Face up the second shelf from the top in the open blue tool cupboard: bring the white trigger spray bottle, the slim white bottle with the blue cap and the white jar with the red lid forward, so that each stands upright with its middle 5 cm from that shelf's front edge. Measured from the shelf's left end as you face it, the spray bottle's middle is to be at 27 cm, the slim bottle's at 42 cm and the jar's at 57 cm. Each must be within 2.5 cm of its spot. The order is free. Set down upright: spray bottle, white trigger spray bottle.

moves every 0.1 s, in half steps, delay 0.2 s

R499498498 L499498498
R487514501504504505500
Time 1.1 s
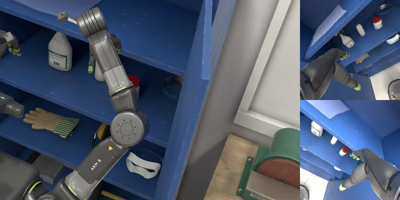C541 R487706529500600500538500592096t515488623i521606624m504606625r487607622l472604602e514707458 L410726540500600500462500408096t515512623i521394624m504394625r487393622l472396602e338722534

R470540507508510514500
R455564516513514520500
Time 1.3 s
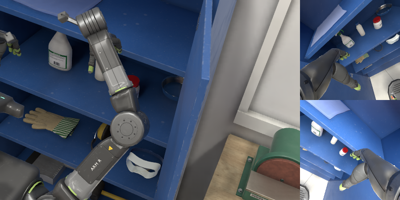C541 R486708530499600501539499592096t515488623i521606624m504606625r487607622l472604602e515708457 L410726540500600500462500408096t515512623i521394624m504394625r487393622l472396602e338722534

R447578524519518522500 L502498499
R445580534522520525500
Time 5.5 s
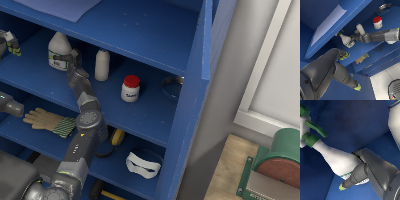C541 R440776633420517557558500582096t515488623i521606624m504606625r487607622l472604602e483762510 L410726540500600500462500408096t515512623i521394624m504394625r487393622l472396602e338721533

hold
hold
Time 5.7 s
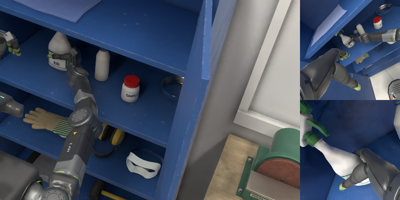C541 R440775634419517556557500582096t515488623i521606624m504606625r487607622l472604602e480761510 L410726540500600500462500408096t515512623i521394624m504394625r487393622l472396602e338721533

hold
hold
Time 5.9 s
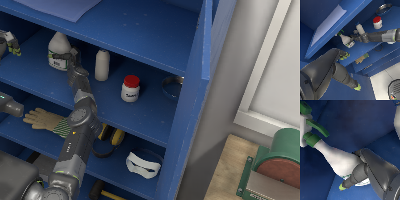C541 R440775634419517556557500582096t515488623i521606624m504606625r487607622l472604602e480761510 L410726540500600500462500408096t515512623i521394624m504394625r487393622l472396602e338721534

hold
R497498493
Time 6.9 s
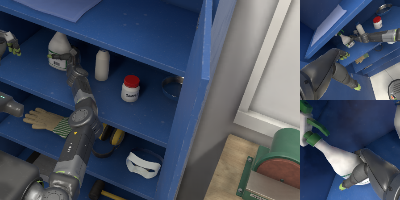C541 R439776633419518556557500582096t515490624i521603625m504604625r488604622l472603603e481761510 L410726540500600500462500408096t515512623i521394624m504394625r487393622l472396602e338722534

Rt500506500i500495500m500495500r500495500l500497502
Ri500495500m500495500r500495500l500496502
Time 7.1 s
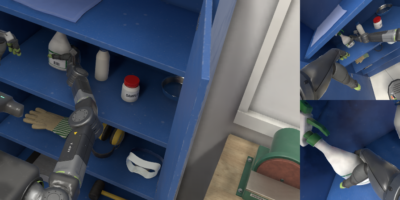C541 R439776633419518556557500582092t515493624i521599625m504601625r488601622l472601604e481761510 L410726540500600500462500408096t515512623i521394624m504394625r487393622l472396602e338722534

Rt500504500i500495500m500495500r500495500
Rt500505500i500495500m500495500r500495500l500498501
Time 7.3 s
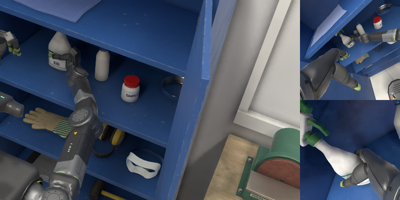C541 R439776633419518556557500582083t515498624i521595625m504596625r488596622l472598605e481761510 L410726540500600500462500408096t515512623i521394624m504394625r487393622l472396602e338722533

Rt500506500i500495500m500495500r500495500l500498501
Ri500495500m500495500r500495500
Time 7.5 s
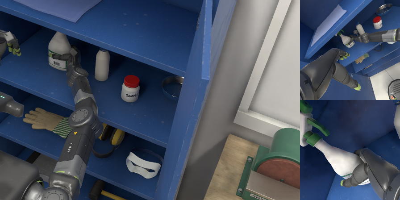C541 R439776633419518556557500582078t515500624i521592625m504594625r488594622l472598606e481761510 L410726540500600500462500408096t515512623i521394624m504394625r487393622l472396602e338722533

Rt500505500i500495500m500495500r500495500l501497501
Rt500505500i500495500m500495500r500495500l501496502
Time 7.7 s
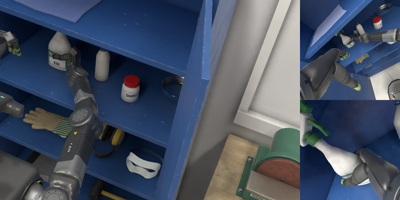C541 R439776633419518556557500582071t515504624i521589625m504591625r488591622l472596606e481761510 L410726540500600500462500408096t515512623i521394624m504394625r487393622l472396602e338722533

Rt500505500i500495500m500495500r500495500
Rt500505500i500495500m500495500r500495500l500496502
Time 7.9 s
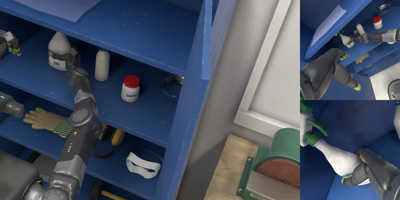C541 R439776633419518556557500582064t515507624i521585625m504587625r488587622l473593608e481761510 L410726540500600500462500408096t515512623i521394624m504394625r487393622l472396602e338722533

Rt500504500i500495500m500495500r500495500l500492501
Rt500504500i500495500m500495500r500495500l500493501
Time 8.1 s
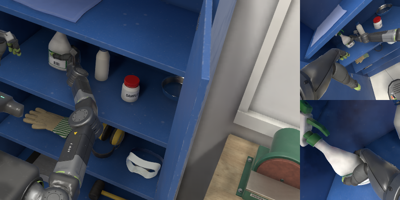C541 R439776633419518556557500582059t515509624i521583625m504585625r488584622l473592608e481761510 L410726540500600500462500408096t515512623i521394624m504394625r487393622l472396602e338722533

Rt500504500i500495500m500495500r500501500l500503499
Rt500501500i500499500m499500500r499500500l500503500
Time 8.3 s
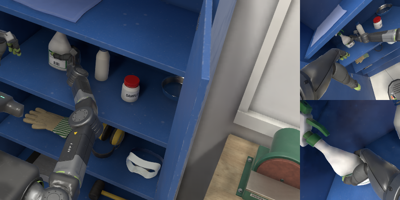C541 R440776633419518556557500582055t515511624i521580625m504581625r488582622l473585609e481761510 L410726540500600500462500408096t515512623i521394624m504394625r487393622l472396602e338722533

Rt501518498i500492499m500497499r500498500l500499500
Rt502536492i500483497m500491498r500495500l500497501
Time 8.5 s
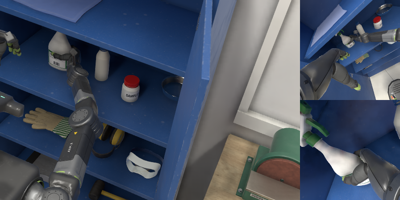C541 R440776633419518556557500582055t515511624i521580625m504581625r487583622l472590609e481761510 L410726540500600500462500408096t515512623i521394624m504394625r487393622l472396602e338722533

R500496496t504546485i499475495m501487497r501493499l500497501
R501488493
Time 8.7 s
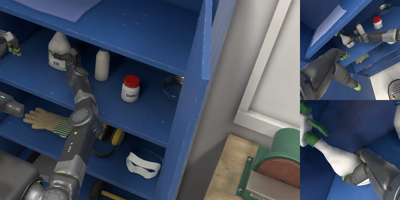C541 R439776633419518556557500582052t515514624i521580625m504581625r487583622l473587609e481761510 L410726540500600500462500408096t515512623i521394624m504394625r487393622l472396602e338721533

R500478491t504546484i499473493m500484496
R501472482r500493499l500499500
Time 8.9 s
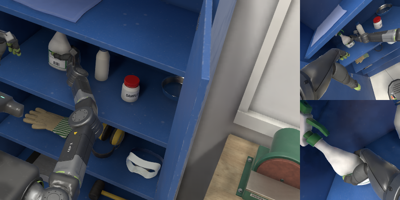C541 R439775633419518556557500582051t515515624i520579625m504581625r487582622l472587610e481761510 L410726540500600500462500408096t515512623i521394624m504394625r487393622l472396602e338722533

R498466472
R501470473i501473494m501485497
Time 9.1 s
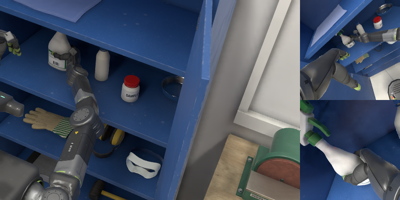C541 R439774633419518556557500582050t514514625i520579625m503580625r487582621l472586610e484760510 L410726540500600500462500408096t515512623i521394624m504394625r487393622l472396602e338721533

hold
hold
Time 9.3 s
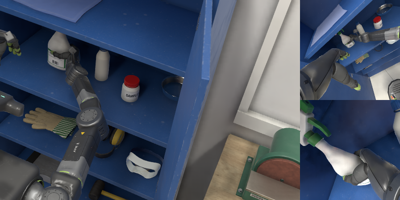C541 R439771630419518556557500582050t514514625i520579625m503580625r487582621l472586610e488760508 L410726540500600500462500408096t515512623i521394624m504394625r487393622l472396602e338721533

hold
hold
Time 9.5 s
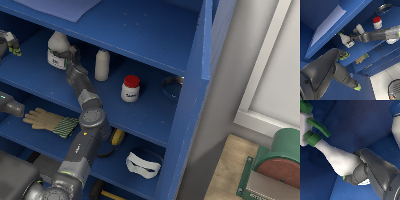C541 R439771630419517556557500582050t514514625i521578625m503580625r487582621l472586610e488760508 L410726540500600500462500408096t515512623i521394624m504394625r487393622l472396602e338721533

R498498477e529528496
R496496456498500501500e555546486
